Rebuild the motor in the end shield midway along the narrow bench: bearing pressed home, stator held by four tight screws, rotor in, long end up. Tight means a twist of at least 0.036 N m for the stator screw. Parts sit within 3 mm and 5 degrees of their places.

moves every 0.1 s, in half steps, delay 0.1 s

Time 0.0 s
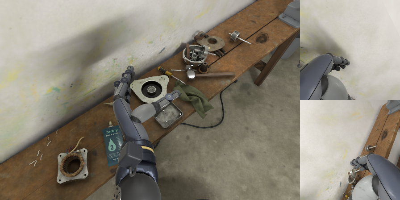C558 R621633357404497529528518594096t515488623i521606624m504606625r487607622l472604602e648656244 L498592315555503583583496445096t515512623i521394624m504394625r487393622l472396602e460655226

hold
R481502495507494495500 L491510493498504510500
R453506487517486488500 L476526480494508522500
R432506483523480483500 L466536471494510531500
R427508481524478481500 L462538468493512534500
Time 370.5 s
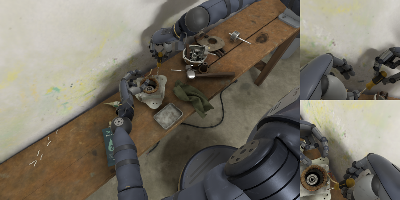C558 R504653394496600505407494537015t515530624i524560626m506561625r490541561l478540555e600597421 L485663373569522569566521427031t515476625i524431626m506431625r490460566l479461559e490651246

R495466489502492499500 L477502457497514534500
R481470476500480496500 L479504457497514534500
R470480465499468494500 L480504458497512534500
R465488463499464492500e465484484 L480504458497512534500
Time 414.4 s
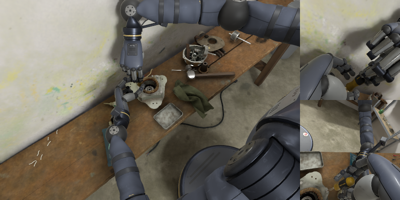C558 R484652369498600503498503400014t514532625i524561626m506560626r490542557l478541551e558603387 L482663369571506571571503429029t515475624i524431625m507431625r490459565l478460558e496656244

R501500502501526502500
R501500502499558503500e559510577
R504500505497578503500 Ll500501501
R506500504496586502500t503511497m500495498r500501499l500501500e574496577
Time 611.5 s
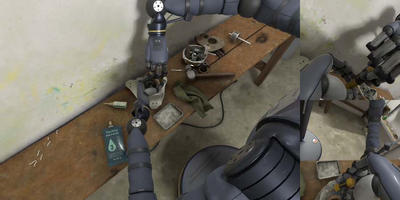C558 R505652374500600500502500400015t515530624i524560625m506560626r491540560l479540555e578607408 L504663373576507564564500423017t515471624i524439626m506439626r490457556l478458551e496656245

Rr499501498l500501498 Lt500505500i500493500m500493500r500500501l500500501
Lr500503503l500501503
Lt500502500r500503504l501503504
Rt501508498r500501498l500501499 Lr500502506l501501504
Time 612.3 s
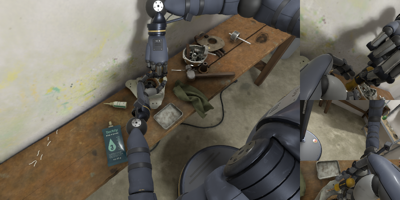C558 R505652374500600500502500400015t515530624i524560625m506560626r490542557l478542552e578607408 L504663373576507564564500423028t515475624i524431625m506431626r490460564l478460557e496656246

Lr500500502l500500502
R501500502500512500500 Lr500500502
R502502504501552502500e547500534
R502502506501586502500 Ll501500501
R507502506498600501500t500509497i499496498r500501500
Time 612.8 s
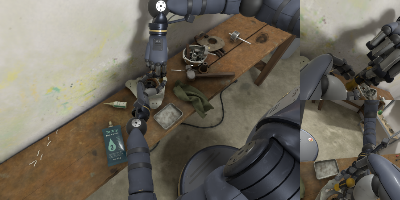C558 R505653374500600501477501403015t515530624i524560625m506560625r490542557l478542552e586606414 L503663373576507564564500423028t515475624i524431625m506431626r490460566l478460558e496656246

R505502502498600501500t501511497i499495498m500495498e572478541
R502502499498590501500t501512497r500501499l500500499
R501502497499582503500m500495498
R503502497500578500500e522480510
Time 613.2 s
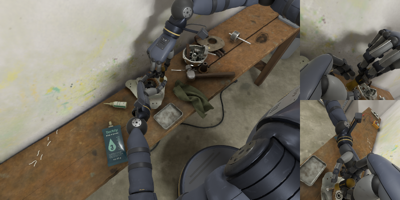C558 R505653375500600500420500440015t515530624i523559625m506560625r490543556l478542551e598601420 L504663373576507564564500423028t515475624i524431625m506431626r490460566l479460559e496657245

R503502497500578500500
R501502497500578500500
R501502497500584500500
R498502496500590500500
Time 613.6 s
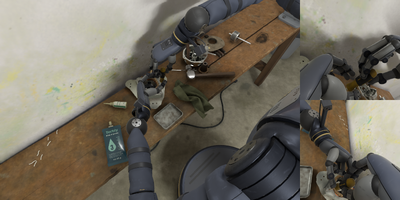C558 R506653374500600500400500493015t515530624i523559625m506560625r490543556l478542551e597599420 L504663373576507564564500423028t515475624i524431625m506431626r490460566l479460559e496656246

R498502496500598500500
R497502497500602500500e427506462
R497502497500604500500
R497502497501606497500
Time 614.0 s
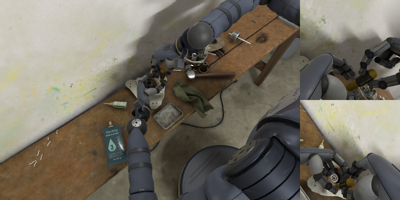C558 R506653374499600499420499560015t515530624i523559625m506560625r490543556l478542551e583602413 L504663373576507564564500423028t515475624i524431625m506431626r490460566l479460559e496657246

R498502496500606496500e416494436
R498502496501606497500e419460432
R498502501501584497500e440460445
R500500504501542497500
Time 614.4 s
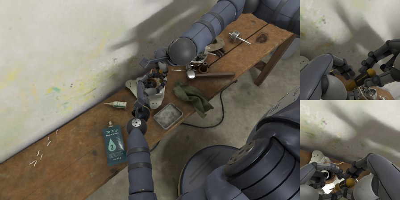C558 R505653373499600500484500599015t515530624i523559625m506560625r490543556l478542551e568597400 L504663373576507564564500423028t515475624i524431625m506431626r490460566l479460559e496656246

R501500508
Rt501510497m500495499
Rt501508498i499496499m500496499
hold
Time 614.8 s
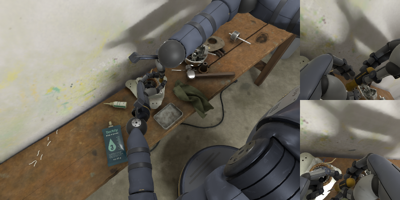C558 R505653374500600500494500600015t515530624i523560625m506560626r490543556l478542551e568597400 L504663374576507564564500423028t515475624i524431625m506431626r490460566l479460559e496656246

R499502498
hold
Lt500496500i500505500m500505500
Rt501510498m500495498 Lt500495500m500506500
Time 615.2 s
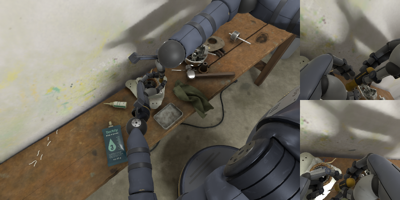C558 R505653374500600500494500600015t515530624i523560625m506560626r490543556l478542551e568597400 L504663373576507564564500423028t515475624i524431625m506432626r490460566l479460559e496656246

Rt501511497i499495499m500494498 Lt500495500i500505500m500506500
Rt501512497 Lt500496500i500506500m500506500
Ri499494498 Lt500501500i500505500m500506500
Li500506500m500506500
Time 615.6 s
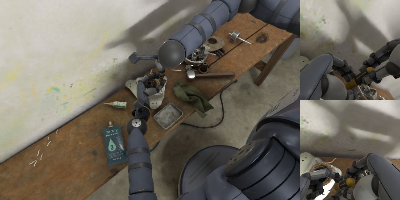C558 R505653374500600500494500600015t515530624i523560626m507560626r490543556l478542551e568597400 L504663373576507564564500423017t515471625i524439626m506439626r490460566l479460559e496656246

Lt500498500i500501500m500502499
Lt500492498i500502499m500503498r500500499
Lt501487497i499503498m500504497r500500497l500500498
Lt501486496i499505498m500506497
Lr500500497l501500497
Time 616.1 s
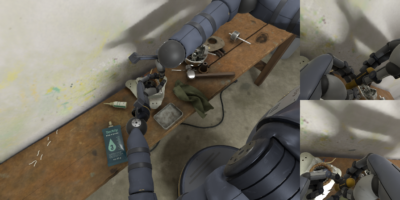C558 R505653374500600500494500600015t515530624i523559625m507560626r490543556l478542551e568597400 L504663373576507564564500423015t515470624i524440625m506440626r490460564l479460558e496656246

Rt501509498i500496499m500496498 Li499506498r500500497
Rt500503499i500499499m500498499 Lr500500497l501500498
Rt500499500i500501500m500501500 Lr500500497l500500498
Rt500498500i499502500m500502500
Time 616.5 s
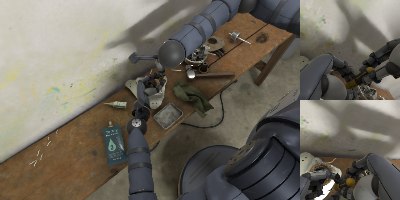C558 R505653374500600500494500600017t515529624i524560625m507561626r490543556l478542551e568597400 L504663373576507564564500423014t515470624i524441625m506440626r491460560l479460554e496656246

Rt500497500i499503500m500503500 Lr500500497l500500498
Rt500496500i500504500m500504500
Rt500493500i500509500m500510500r500498504l500499504 Lr500499498l500499498
Rt500496500m500508500r500499504l500499503
Rr500498507l501498506
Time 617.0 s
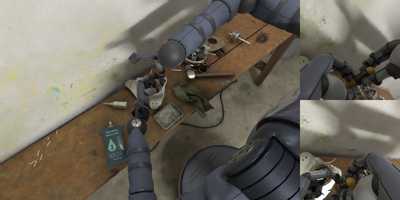C558 R505653374500600500494500600030t515523624i523567625m507568626r490542558l478541553e568597400 L504663373576507564564500423014t515470624i524441625m506440626r491460558l479460552e496656246

Rl500500503 Lm499507497r499499499l500499499
Rr500500504l500500503
R500498500i501500500r500500502l500500502
R500498500500494500500r500500502e504492505 Lr500498499
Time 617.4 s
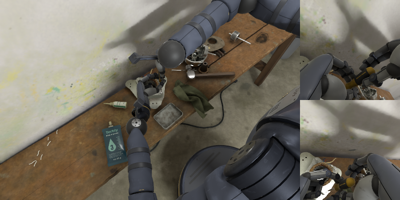C558 R505653374500600500494500600034t515522624i523571625m507571626r490541564l478540557e568597400 L504663373576507564564500423014t515470624i524441625m506440626r490459557l478459551e496656246

R501498497500458500500r500500502e519462520
R503498497500418500500r500500502l501500501
R504498500500398500500
R506500499498396501500
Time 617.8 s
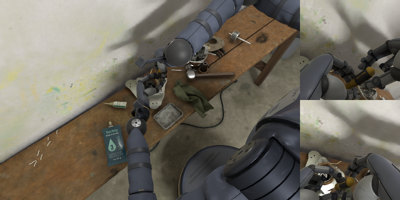C558 R505653373500600500456500590034t515522624i524571625m507571626r490541566l479540559e576591407 L504663373576507564564500423014t515470624i524441625m506440626r490457556l478458551e496656246

R504500500498396501500l500499501
R503500501500394500500e580496549
R502498504500398500500
R502498504498402501500e558492528
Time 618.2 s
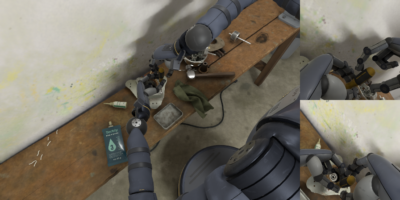C558 R506653374501600501406500533034t515522624i524571625m507571626r490540566l479539560e592590418 L504663373576507564564500423014t515470624i524441625m506440626r490457556l478458551e495657245

R502498504498412501500
R500498504499424503500
R497498503499430503500
R497500503498430501500
